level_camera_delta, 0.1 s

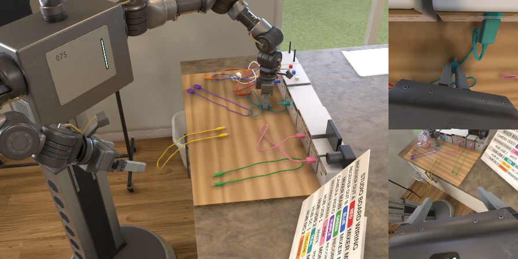R -209 670 764, 51 66 55, 73 0 -68, 110. L 237 998 1420, -4 100 -8, -16 -8 -98, 11. Base. Camera 1028, -4 62 79, 100 6 0

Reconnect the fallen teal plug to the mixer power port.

L499493500500501500496 B500500500
